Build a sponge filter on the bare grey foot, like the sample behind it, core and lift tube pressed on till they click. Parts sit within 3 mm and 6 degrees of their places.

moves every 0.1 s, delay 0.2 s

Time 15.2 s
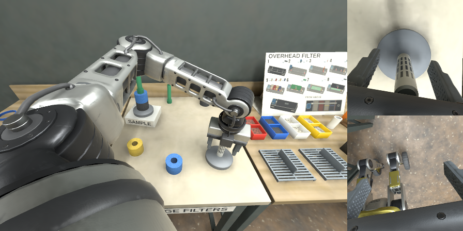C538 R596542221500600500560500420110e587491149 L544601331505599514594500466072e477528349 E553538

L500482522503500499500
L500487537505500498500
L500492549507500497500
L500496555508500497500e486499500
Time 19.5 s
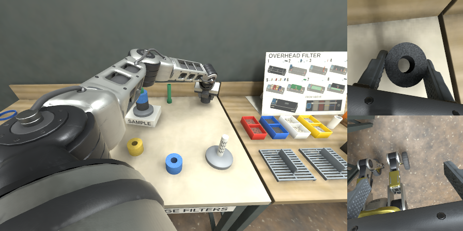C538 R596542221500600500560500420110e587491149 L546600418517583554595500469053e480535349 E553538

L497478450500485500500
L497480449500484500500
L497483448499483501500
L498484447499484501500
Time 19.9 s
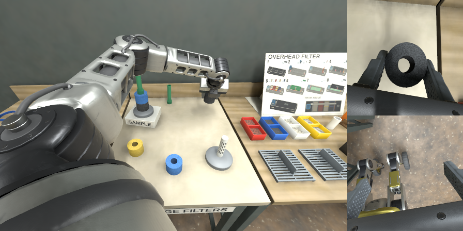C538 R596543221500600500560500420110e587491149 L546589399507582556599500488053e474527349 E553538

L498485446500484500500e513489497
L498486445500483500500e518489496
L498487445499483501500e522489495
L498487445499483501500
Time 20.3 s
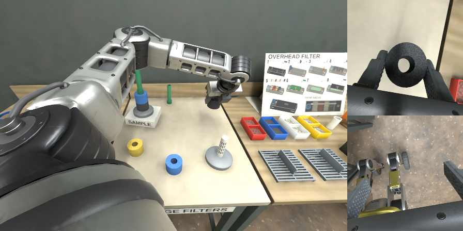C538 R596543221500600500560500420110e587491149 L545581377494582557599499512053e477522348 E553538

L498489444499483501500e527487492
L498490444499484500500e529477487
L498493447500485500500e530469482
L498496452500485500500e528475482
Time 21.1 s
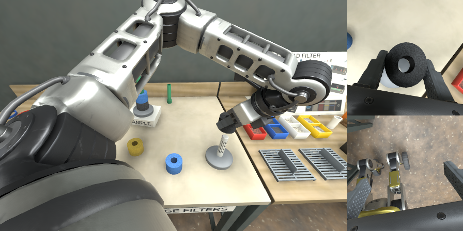C538 R596542221500600500560500420110e587491149 L543573334470582548584499554053e498507340 E553538

hold
hold
L501508500
L501515500
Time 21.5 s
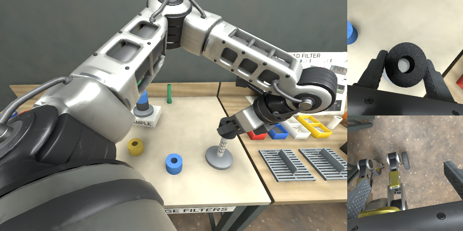C538 R596543221500600500560500420110e587491149 L543575331468582547583500556053e500508339 E553538

L500518500
L500519501
L500526500
L500534500
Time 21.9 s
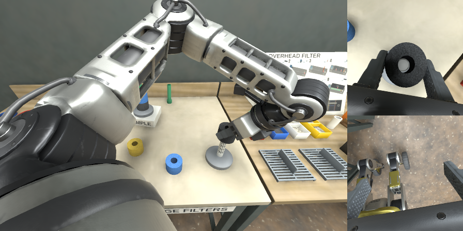C538 R596543221500600500560500420110e587491149 L543581331468583547583500556053e501511339 E553538

L500537500
L500535500
L500528500
L500520500
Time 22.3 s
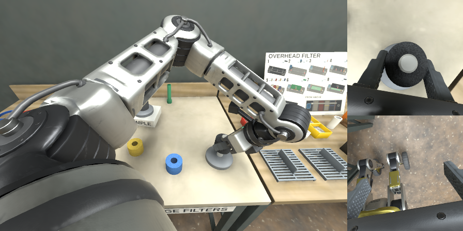C538 R596543221500600500560500420110e587491149 L543595331468582547583500556053e505518340 E553538

L500510500
hold
hold
L500500500500500500519
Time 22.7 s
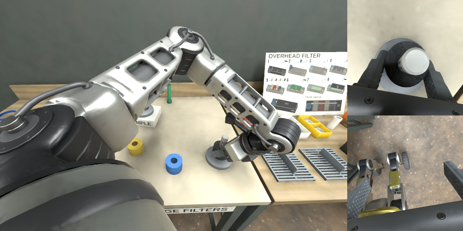C538 R596543221500600500560500420110e587491149 L543603331468583547583500556053e507523340 E553538

hold
hold
hold
L500498500
L500490500
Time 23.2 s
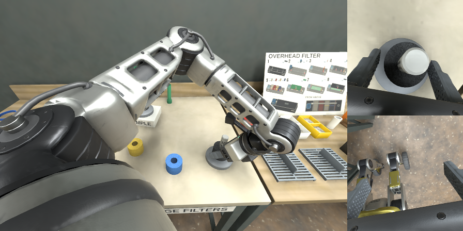C538 R596543221500600500560500420110e587491149 L543603331468583547583500556072e507523340 E553538

L499482500500499500500
L493477505499496499500
L484478511497493498500
L474485517496489497500e464488512
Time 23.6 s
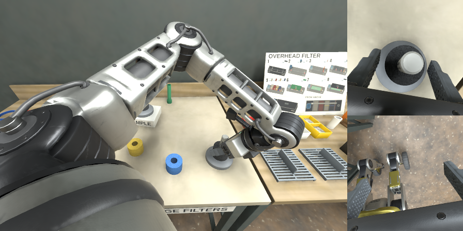C538 R596543221500600500560500420110e587491149 L542597331468583546582500557072e506521340 E553538

L467492520495485496500e457495513
L465497516495483496500
L466500508495482495500
L469501497496483495500
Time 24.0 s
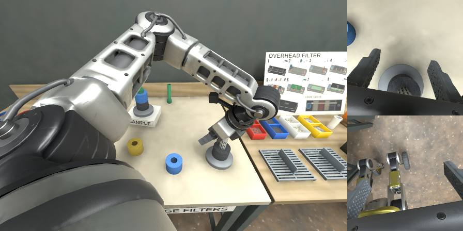C538 R596542221500600500560500420110e587491149 L530591339465587535570500571072e491516345 E553538

L472501486496483495500
L475501478497483495500
L476501473497483494500
L478501470497484494500
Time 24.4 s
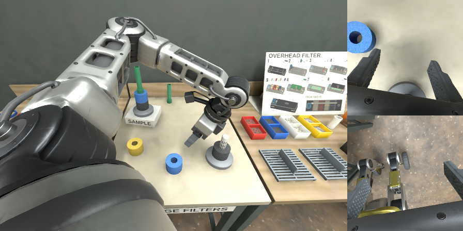C538 R596542221500600500560500420110e587491149 L517592336465592520550500587072e474519348 E553538

L481500470498485495500e481503499
L487500476498489496500e486501499
L492500484499493497500e491500499
L496501492
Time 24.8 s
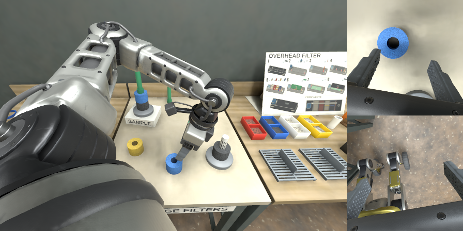C538 R596542221500600500560500420110e587491149 L509592323470595509529500596072e463521348 E553538

L499500498500499500500
L500500500
hold
L499502500500500501492
L497511500
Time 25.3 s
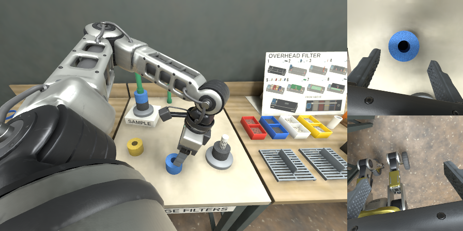C538 R596542221500600500560500420110e587491149 L507592320472596507524500597072e461521348 E553538

L494521500500500500500
L491530501
L490534502e493520502
L491530502
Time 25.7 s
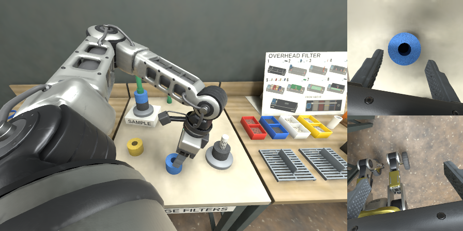C538 R596542221500600500560500420110e587491149 L506597320471595507524500597064e461523348 E553538

L493522501
L497511500
L499503500
hold
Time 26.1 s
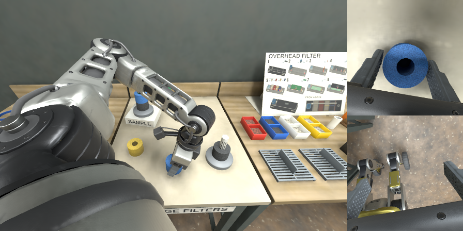C538 R596543221500600500560500420110e587491149 L502609321471595507524500597064e459530348 E553538

hold
L500500500500500500489
hold
hold
hold
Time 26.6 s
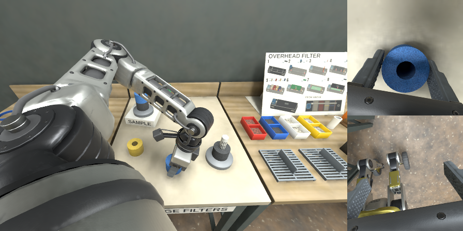C538 R596543221500600500560500420110e587491149 L502610321471595507524500597055e459530348 E553538

hold
hold
L500490500
L501479500
L505467501500501500500
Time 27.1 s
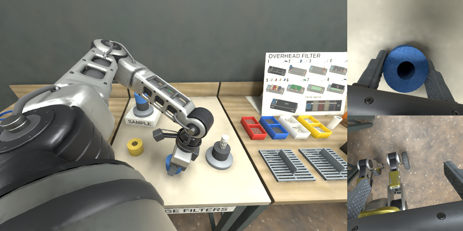C538 R596543221500600500560500420110e587491149 L502610321471595507524500597053e459530349 E553538

L510459503500503500500
L519456504500506500500
L527457506500508500500e522478499
L536463508500511501500e530477500
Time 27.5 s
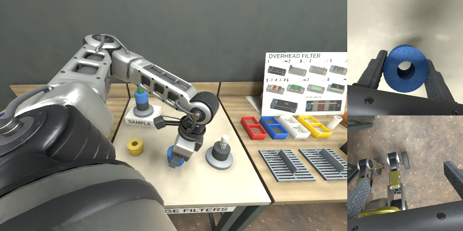C538 R596543221500600500560500420110e587491149 L504597321472596508526500597053e457526348 E553538

L542470510500513501500e536480499
L546477511499513500500e539483497
L548482511500514500500
L547488511500514500500
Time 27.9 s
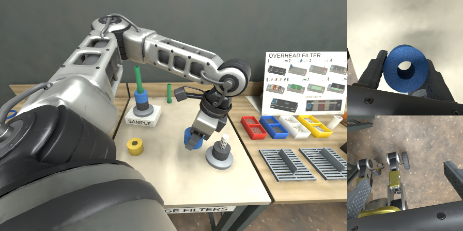C538 R596542221500600500560500420110e587491149 L519581325473595512541500591053e469517348 E553538

L543494510500513500500
L529503507500509499500
L516508504
L506507502500501499500
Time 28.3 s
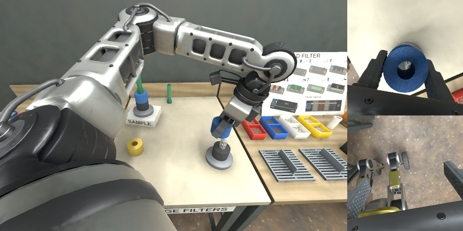C538 R596543221500600500560500420110e587491149 L538575329475595517558501581053e485513345 E553538

hold
hold
hold
L500507501
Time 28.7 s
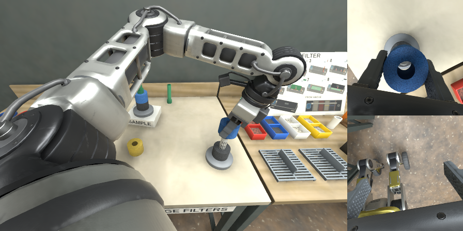C538 R596543221500600500560500420110e587491149 L543577330477596518561500579053e489514345 E553538

L500514501
L499517500
L499518500
L500523500
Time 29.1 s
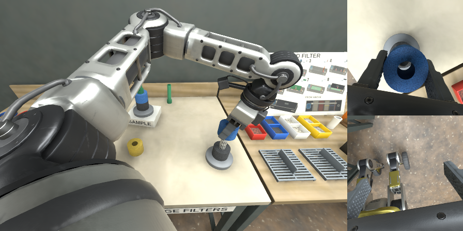C538 R596543221500600500560500420110e587491149 L543580331477596518561500579053e489516345 E553538

L500528500
L500525500e505508500
L500518500
L500509500
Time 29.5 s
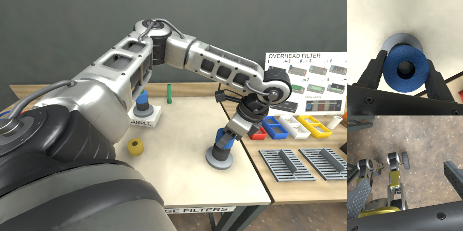C538 R596543221500600500560500420110e587491149 L543590331477596518561500579053e490520346 E553538

L500503500500501500496
L500501500500501500509
L500500500500500500509
L500500500500500500509
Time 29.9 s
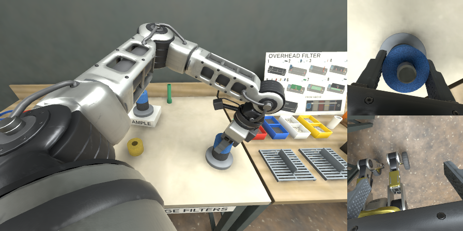C538 R596542221500600500560500420110e587491149 L543595331477596518561500579055e491521346 E553538

L500500500500500500509
L500500500500500500509
L500500500500500500509
L500500500500500500509
L500500500500500500509
L500500500500500500516
hold
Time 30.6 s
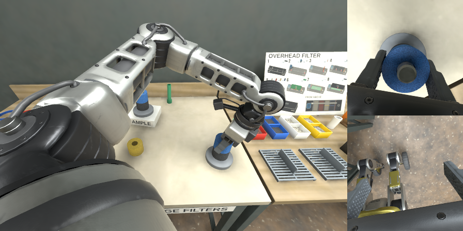C538 R596542221500600500560500420110e587491149 L542595331477595518562500579056e491521346 E553538

hold
hold
L500495500
L500486500
L497480505500501500500
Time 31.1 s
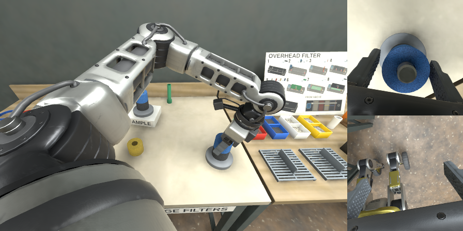C538 R596542221500600500560500420110e587491149 L542595331477595518562500579072e491521346 E553538

L491478512500502501500
L482481523501504501500
L474487533501506501500
L469492540501507502500
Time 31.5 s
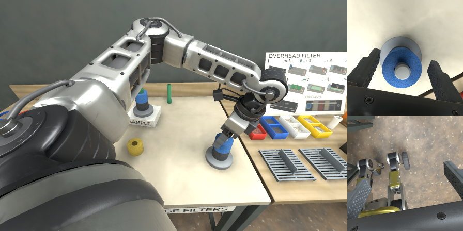C538 R596542221500600500560500420110e587491149 L541587333476595519563500578072e488518346 E553538

L467495542502508502500
L468497543502508502500e462502500
L470498544502508502500
L473498546502508502500
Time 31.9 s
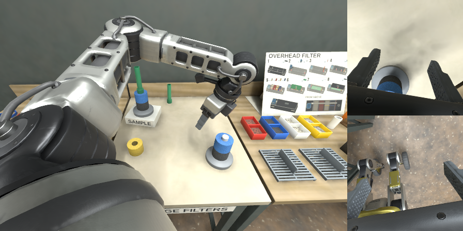C538 R596542221500600500560500420110e587491149 L528583349477595523570500571072e471519348 E553538

L475499547502508502500
L478499549502508501500
L479498549502509501500
L480498549503509502500
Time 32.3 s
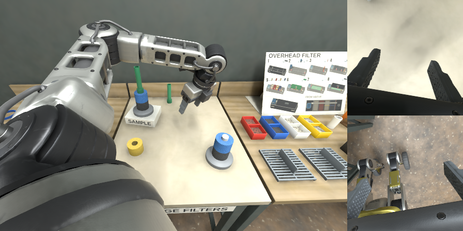C538 R596542221500600500560500420110e587491149 L516582369478593528578500562072e457521347 E553538

L482498550503508502500
L483499551502508501500e496501499
L484499551502508501500e501498500
L486498549503508501500
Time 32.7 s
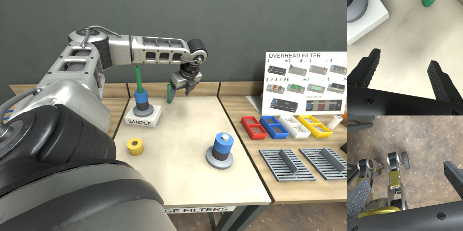C538 R596542221500600500560500420110e587491149 L507581390479592533585500552072e452524346 E553538

L488498546503508501500
L491499538502506500500
L494499527502504500500
L498499515501503500500
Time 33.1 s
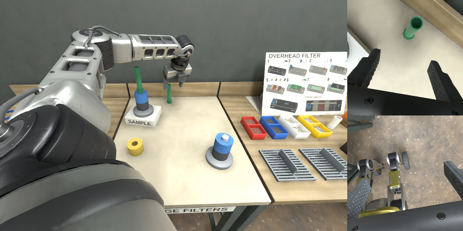C538 R596542221500600500560500420110e587491149 L500581411482591538591501542072e453524347 E553538

hold
hold
hold
L500500500
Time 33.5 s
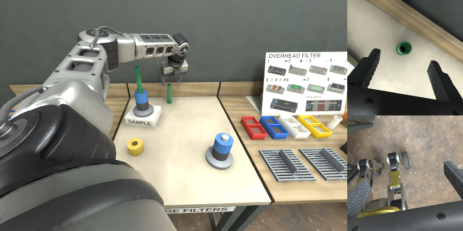C538 R596542221500600500560500420110e587491149 L498581419484590540593500538072e456524347 E553538

L499505501500500500470
L498513503
L497523505
L496530508
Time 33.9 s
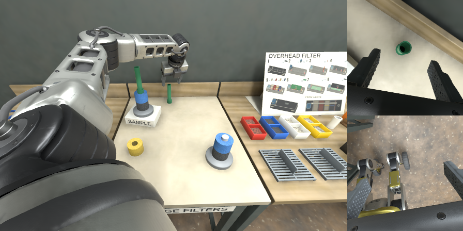C538 R596542221500600500560500420110e587491149 L498581419484590540593500538064e456525347 E553538

L495532511
L495531512
L495526511
L496519509
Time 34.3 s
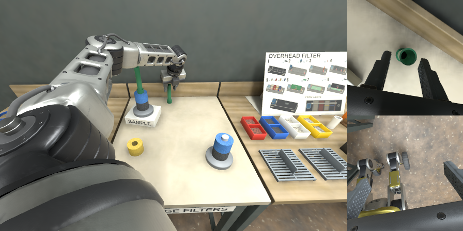C538 R596542221500600500560500420110e587491149 L497593423484590540593500538042e459528348 E553538

L498512506
hold
hold
hold
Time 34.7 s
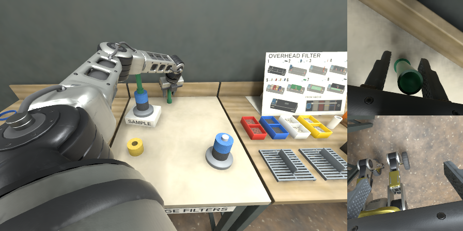C538 R596542221500600500560500420110e587491149 L495602427484590540593500538042e463532349 E553538

hold
L500500500500500500460
L500500500500500500460
L500500500500500500460
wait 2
L500500500500500500480
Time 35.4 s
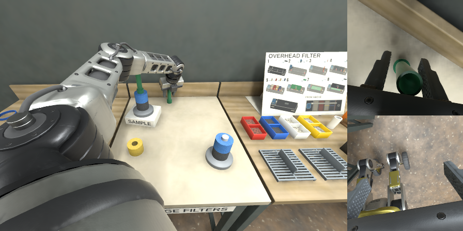C538 R596542221500600500560500420110e587491149 L495602427484590540593500537042e463532349 E553538

hold
hold
L500495499
L501486496
L506477488500502500500
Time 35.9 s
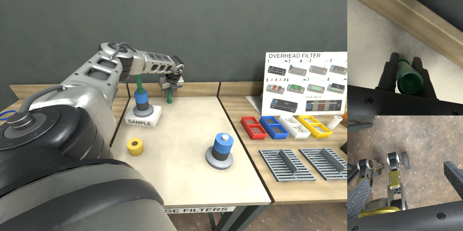C538 R596542221500600500560500420110e587491149 L495602427484590540593500537020e463532349 E553538

L513472476500504500500e482484496
L519471465500506500500
L521473459500506500500
L522476456500507500500
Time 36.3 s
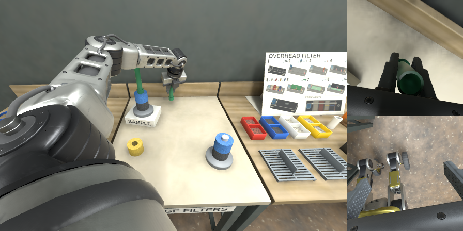C538 R596542221500600500560500420110e587491149 L499592419486590541594500534020e457528348 E553538

L524479455500507500500
L525481454499507501500
L525483453499507501500
L525485452499508500500
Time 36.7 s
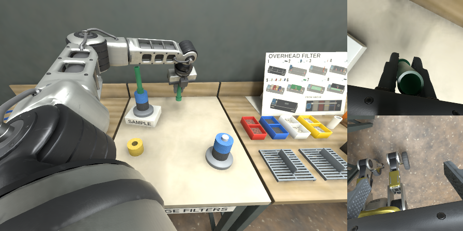C538 R596542221500600500560500420110e587491149 L509582400490590543597500523020e450525346 E553538

L525487452500508500500e505490500
L526489452500508500500
L526491451499508500500
L526493451499507500500
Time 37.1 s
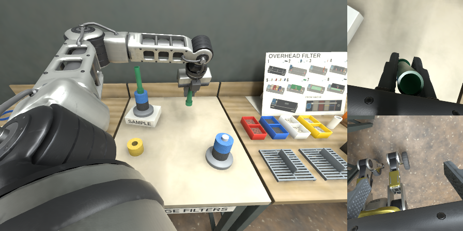C538 R596542221500600500560500420110e587491149 L520575380495590544599500512020e451522346 E553538

L526494451499508500500
L526494451499508500500
L526495451499508500500e531485500
L525496452500508500500e534483498
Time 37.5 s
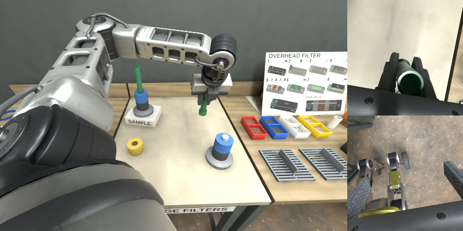C538 R596542221500600500560500420110e587491149 L531572358500590544600500500020e459518347 E553538

L523497455500507500500
L519498463500506500500
L514499474499504500500
L508500485499502500500
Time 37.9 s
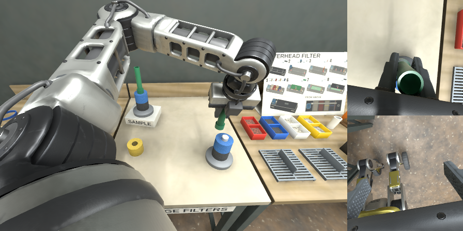C538 R596543221500600500560500420110e587491149 L541571339504590544599500489020e473512346 E553538

hold
hold
hold
hold
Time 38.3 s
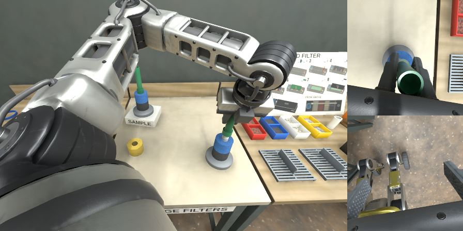C538 R596543221500600500560500420110e587491149 L544571333506590543599500487020e480510345 E553538

L500505500
L499509501
L499511501
L500511500
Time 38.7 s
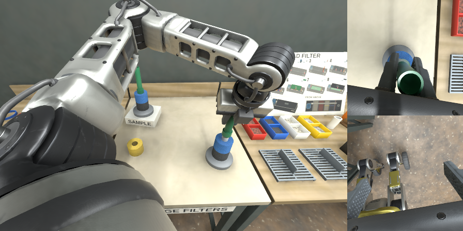C538 R596543221500600500560500420110e587491149 L544572333505590543599500487020e480511345 E553538

L500513500
L500515500
L500513500
L500516500500501500500
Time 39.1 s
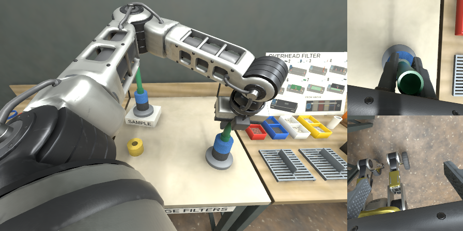C538 R596543221500600500560500420110e587491149 L544577333506590543599500487020e480513346 E553538

L500517501
L499516501
L499510501
L500504501
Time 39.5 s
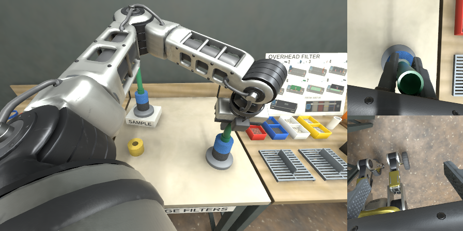C537 R596543221500600500560500420110e587491150 L545577334506590543599500486020e481514347 E553538

L500498501e499495498
L500493500
L500492500
L500495500
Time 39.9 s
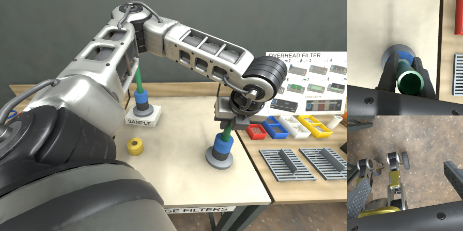C538 R596542221500600500560500420110e587491149 L544576333506590543599500486020e480512346 E553538

hold
hold
L500502500
L500506500
hold
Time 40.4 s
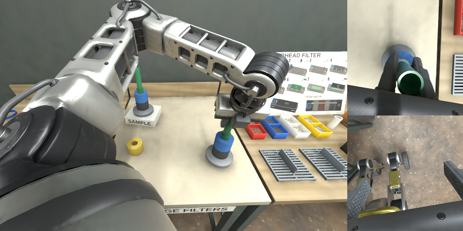C538 R596542221500600500560500420110e587491149 L544575333506590543599500486020e480511346 E553538

L500501499
L500499499
hold
hold
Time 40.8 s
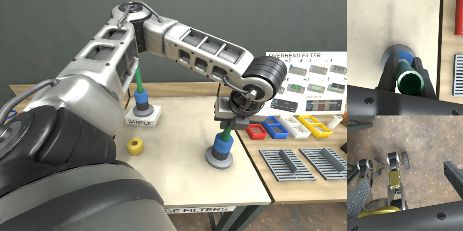C538 R596542221500600500560500420110e587491149 L544576333506590543599500486020e480512346 E553538

L500500500500500500540
L500500500500500500540
L500500500500500500540
L500500500500500500519
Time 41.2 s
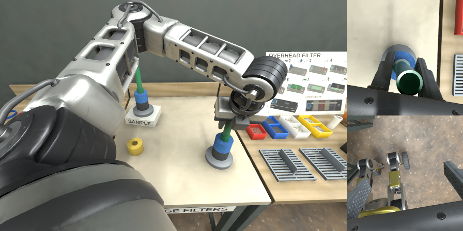C538 R596542221500600500560500420110e587491149 L544576333506590543599500486047e480512346 E553538

hold
hold
L499498499
L499490495
L499481490
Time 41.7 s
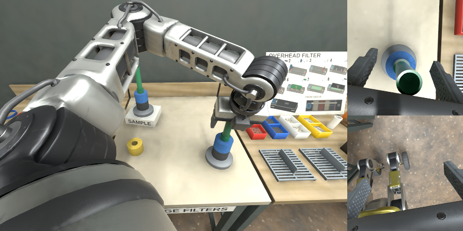C538 R596542221500600500560500420110e587491149 L544576333506590543599500486080e480512346 E553538

L498473484
L497470477
L496474469
L495482462
